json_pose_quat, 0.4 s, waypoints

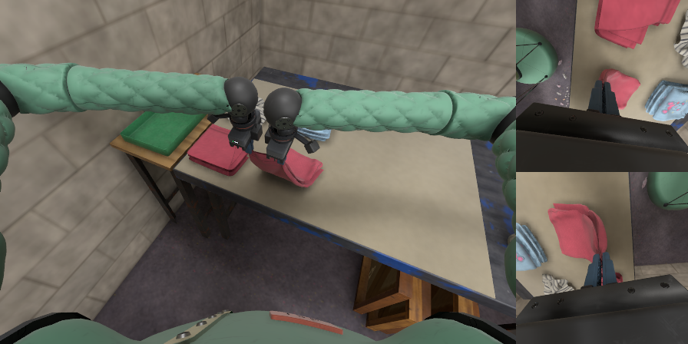R 586 -72 1012, 17 -8 -98, -89 41 -18, 5. L 630 27 1012, 16 -8 -98, 89 -41 18, 3. Base. Head 0 52. Camera 140 0 1521, 61 0 -79, 0 -100 0
{"right": {"position": [0.586, -0.072, 1.012], "rotation": [0.050, -0.537, 0.839, -0.078], "gripper": 0.005}, "left": {"position": [0.630, 0.027, 1.012], "rotation": [0.078, 0.838, 0.539, 0.048], "gripper": 0.003}, "base": [0.000, 0.000, 0.000], "head": [-0.001, 0.899]}

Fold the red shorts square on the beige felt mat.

{"right": {"position": [0.579, -0.068, 1.007], "rotation": [0.048, -0.539, 0.838, -0.076], "gripper": 0.000}, "left": {"position": [0.622, 0.030, 1.007], "rotation": [0.071, 0.838, 0.539, 0.046], "gripper": 0.006}}
